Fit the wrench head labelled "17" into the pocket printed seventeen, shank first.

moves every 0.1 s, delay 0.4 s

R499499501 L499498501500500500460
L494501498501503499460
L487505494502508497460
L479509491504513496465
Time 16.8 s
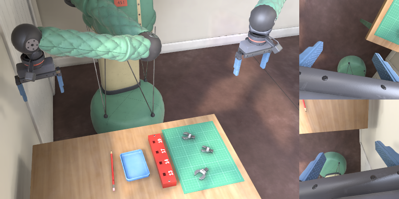C542 R408675449500600500407500463110e492671524 L591680491500600500407500463110e636640609

L475510489505516495500
L473511488505517495500
L474512488505517495500e478500468
L475512488505517495500e477501468
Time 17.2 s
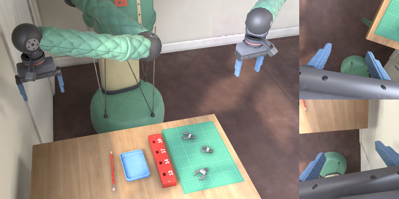C542 R408675449500600500407500463110e492671524 L588682489503600502404503471065e634640606

L474511488505517494500e475503467
L474512488505517494500
L474511488505517495500
L476511488505517495500
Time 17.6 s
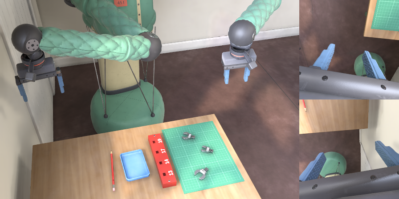C542 R408675449500600500407500463110e493671524 L577688483511599509401512496062e627640594

L476512489505517495500
L477511489505517495500
L477511489505517495500e473502474
L476511489505518495500e473500476
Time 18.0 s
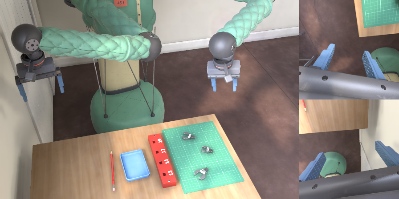C542 R407675449500600500407500463110e493671524 L566694478522597512405518523062e618640583

L477510489505517494500e470492476
L478511490505517494500e469489477
L480509490505517495500e472497479
L481510490505517495500e475503482
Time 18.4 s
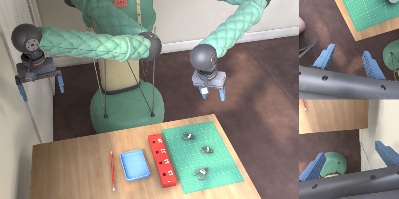C542 R407675449500600500407500463110e493671524 L557700472532594513416522549062e608640573

L482510491505517495500
L482510491505517495500
L483510491505517495500
L485509492505518495500
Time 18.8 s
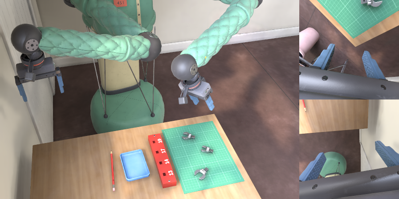C542 R407675449500600500407500463110e493671524 L548705467543590511434523571062e597635565

L486509493504517495500
L487509493504517495500
L488509494505517495500e482505489
L490509495505517495500e483503490
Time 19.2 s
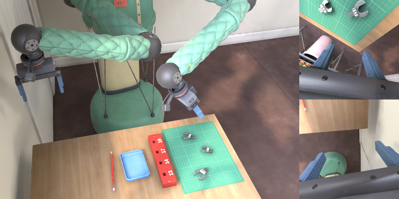C542 R407675448500600500407500463110e493671524 L540710463552585506456521587062e589636559

L490508495505517495500
L492508495505517495500
L494508495505517495500
L495508496505517495500
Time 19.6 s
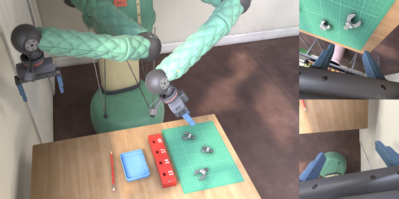C542 R407675448500600500407500463110e493671524 L535715459559581497482516597062e582636555

L497507498505517495500
L498506499505516496500
L500505499504514497500e502512499
L500502499502509498500
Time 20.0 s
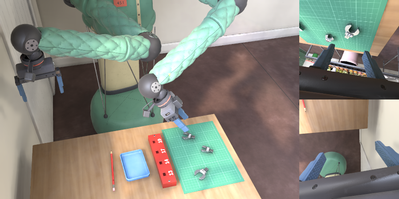C542 R407675448500600500407500463110e493671524 L531719457563577488509508599062e578635553

L501501501501504499500
hold
hold
hold
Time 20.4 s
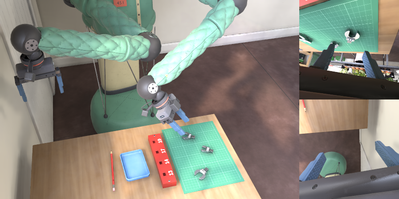C542 R407675449500600500407500463110e493671524 L531722456564574480530501596062e578636553

L500498501
hold
L500497502
L500496502
L500497502
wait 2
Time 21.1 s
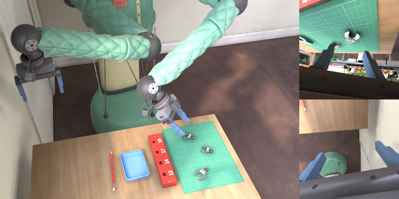C542 R407675448500600500407500463110e493671524 L531723456564574478533500594062e578636553

L505506499
L509514498
L508519498
L504518499
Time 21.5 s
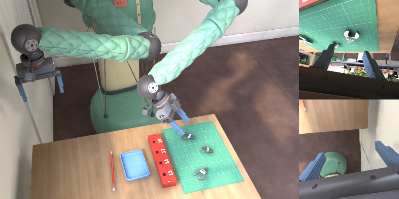C542 R407675449500600500407500463110e493671524 L531722456564574478533500594062e579636553

L501514501
L501509501
L500506501
L500503502
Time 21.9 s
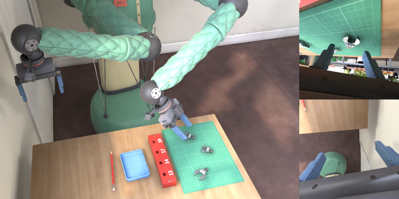C542 R407675448500600500407500463110e493671524 L534729455564574478533500594062e579639553

L500501502
hold
L500498501500500500460
L500498501500500500460
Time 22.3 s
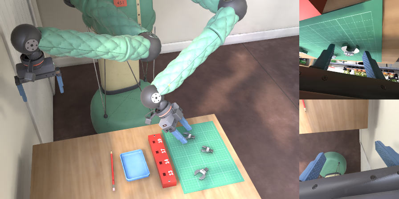C542 R407675449500600500407500463110e493671524 L534733455564574478533500594062e579643552

L500498501500500500460
L500499501500500500460
L500499501499500500490
L500499501499500500490
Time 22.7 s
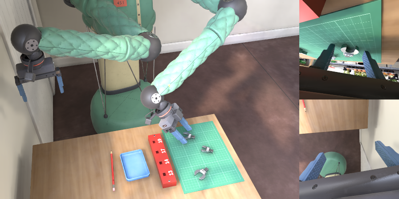C542 R407675448500600500407500463110e493671524 L534733455564574478533500594060e579643552

L500498501500500500490
L500493501e496501498
L500486501e497497499
L500478501e498494500
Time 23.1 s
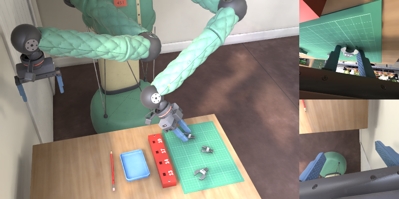C542 R407675448500600500407500463110e493671524 L534734455564574478533500594037e579643552

L501475501e499495500
L500483501e498499499
Le496505497
L500499501
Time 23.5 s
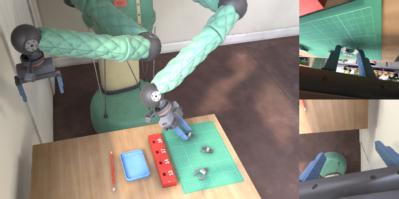C542 R407675448500600500407500463110e493671524 L534730455564574478533500594037e579641552

hold
L500497501500500501500
L498494500500499505500
L496492498500497510500
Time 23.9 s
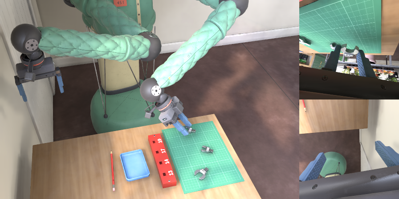C542 R407675449500600500407500463110e493671524 L534725455564574478533500594037e580637553

L494491496501496515500
L493491494501496517500
L491490493500496518500
L489490493500495518500e505515501
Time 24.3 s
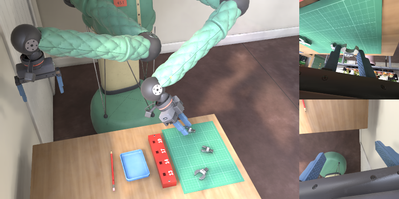C542 R407675448500600500407500463110e493671524 L533724454560577479532501595037e581638554

L488491492501495518500e503517500
L487492491501496518500e502518500
L487492490501496519500
L486494490500496518500
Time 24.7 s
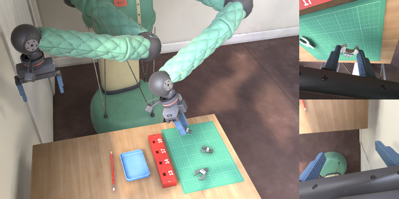C542 R407675448500600500407500463110e493671524 L529720451540590483524508597037e586641556

L487494490500496518500
L486494491501496518500
L485495491501495518500
L485496490500495518500
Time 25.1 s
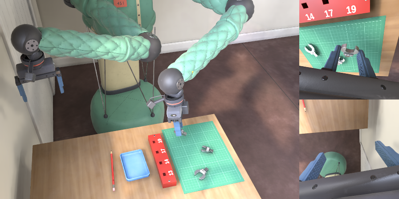C542 R407675449500600500407500463110e493672524 L524718447518597486516511598037e588646557

L486498490500496518500
L486498490501496518500e493525497
L486498491501496518500
L486498492500495518500
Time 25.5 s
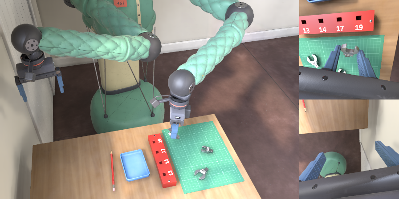C542 R407675449500600500407500463110e493672524 L517716442489599488504513599037e589655557

L488500492500495518500
L489500493500496519500
L490501494501496518500
L491502495501495518500e492530500
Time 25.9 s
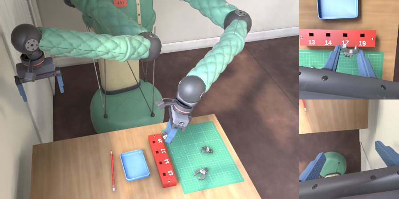C542 R407675449500600500407500463110e493671524 L511716437464592487495512599037e589663557

L491502496500495518500
L493502497500496518500
L495504498501496516500
L497505499500497513500
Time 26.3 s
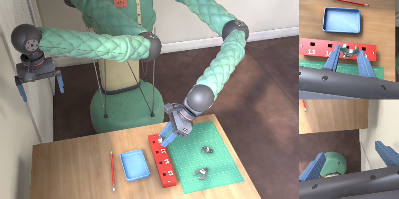C542 R407675449500600500407500463110e493671524 L507717433441579485485508599037e589676559

L498504500500498507500
L499503501
L499500501
hold
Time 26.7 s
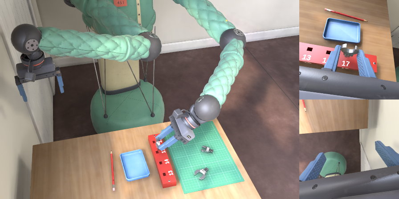C542 R407675449500600500407500463110e493671525 L504719432424562481478502597037e589688561

hold
L500499501
L499500502
L499501502500501501500
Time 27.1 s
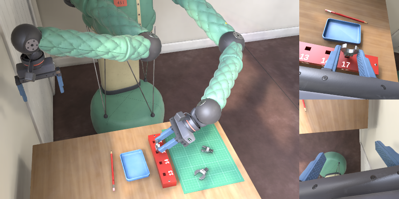C542 R407675449500600500407500463110e493671525 L504721432422559480476501597037e589692562

L500501501
L500502501
L499501501
L499502501
L500502502
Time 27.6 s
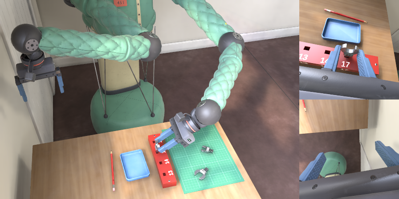C542 R407675449500600500407500463110e493671525 L504722432421559481477501597037e589693562

L500501502
hold
hold
hold
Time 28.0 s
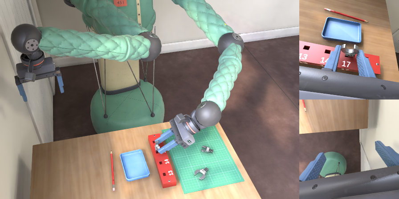C542 R407675449500600500407500463110e493671525 L504723432421559481477501597036e588694562

L500497501499500500500
L500495501497500500500
L500495500491500498500e501502502
L500497499486500496500e504503504
L501498500485499496500
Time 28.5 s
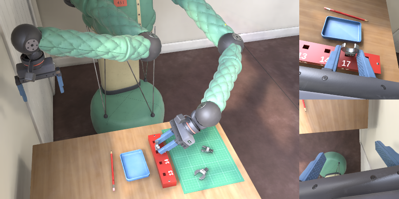C542 R407675449500600500407500463110e493671525 L504723432421559481477501597036e588694563

L501499500487499497500
L500499500492500498500
hold
hold
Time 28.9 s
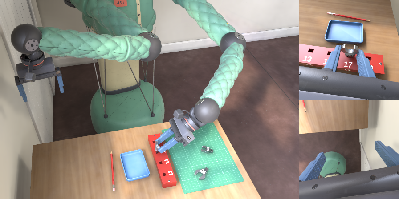C542 R407675449500600500407500463110e493671524 L504722431423558472478516596036e591694565

hold
L500500500500499500500
L500503500
L500505500501499500500
L500505500502499500500
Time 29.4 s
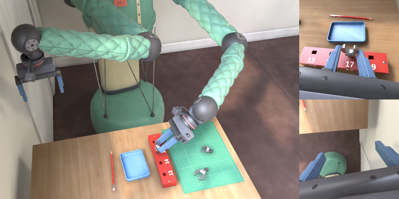C542 R407675449500600500407500463110e493671524 L504722431425557467478526594036e594696567

L500504500
L500503500
L500501500500500500500
hold
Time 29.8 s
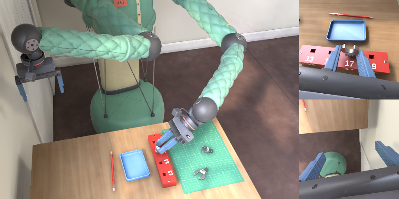C542 R407675449500600500407500463110e493671524 L504724431425557467477524594036e593697567

hold
L500498500
L500498500500499500510
L500498500500499500509
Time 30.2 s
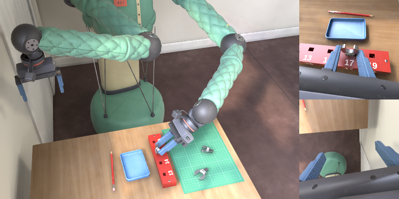C542 R407675449500600500407500463110e493671524 L504726431425558468477523595036e592698567

hold
hold
L500497502
L504492504
L509486506500500500535
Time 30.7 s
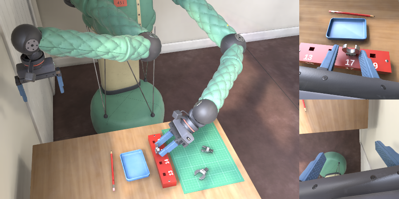C542 R407675448500600500407500463110e493671524 L504726431425558468477523595046e592698567

L516476510e509491503
L520467513e515485506
L520462515
L517463515
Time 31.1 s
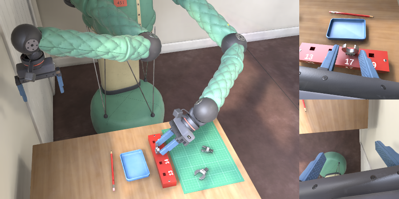C542 R407675449500600500407500463110e493671524 L505724432425558467477523594045e593697567

L514466512
L509475509
L505486505
hold
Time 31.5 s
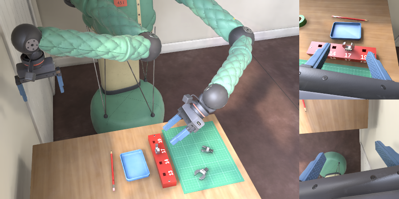C542 R407675449500600500407500463110e493671524 L514711437425558467476523594080e602691571

hold
hold
hold
hold
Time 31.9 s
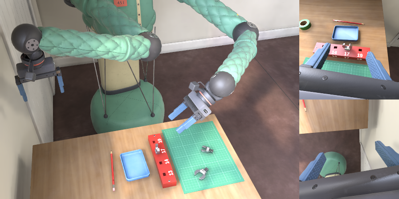C542 R407675449500600500407500463110e493671524 L517702440425558467477523594080e606687574

L498498501
L497498501
hold
hold
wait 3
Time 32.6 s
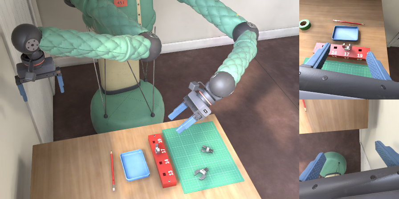C542 R407675449500600500407500463110e493671524 L517702440425557468477523595080e606687574

hold
hold
hold
hold
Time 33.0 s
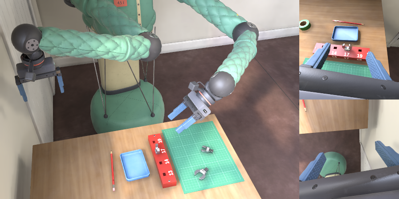C542 R407675449500600500407500463110e493671524 L517702440425557468477523595080e606687574

hold
hold
hold
hold
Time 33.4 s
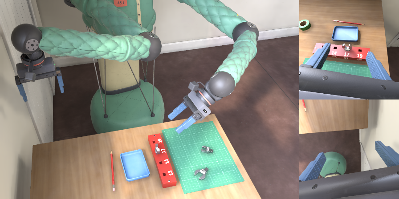C542 R407675449500600500407500463110e493671524 L517702440425557468477523595080e606687574

done
